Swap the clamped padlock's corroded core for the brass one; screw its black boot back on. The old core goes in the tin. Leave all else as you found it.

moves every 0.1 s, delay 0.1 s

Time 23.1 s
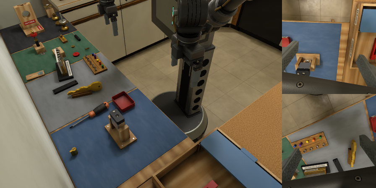C546 R459630483500600500541500409110e481544549 L531621386500600500541500409110e587550415

hold
B501500503
B504500513
L500500500 B508500526
B511500538
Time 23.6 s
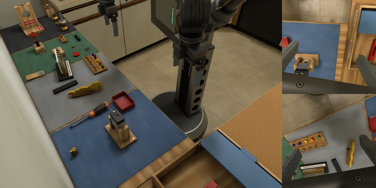C546 R460630480500600500544500410110e480544548 L534621386500600500544500410110e588550416

L501501498 B514501549
R501500498 B517501559
L502500500 B520501566
B521501570
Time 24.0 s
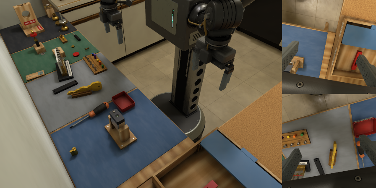C546 R465630462500600500557500418110e475544534 L553621380500600500557500418110e601550419

B522502575
B523502577
L501500500 B523502575
L501500500 B522502571
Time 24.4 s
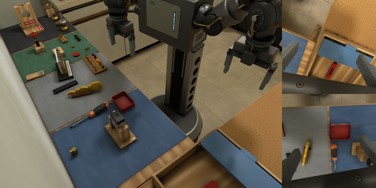C546 R477630438500600500574500433110e471544511 L581621379500600500574500433110e619550427

B520501566
B518501559
B515501551
L499499501 B512501540
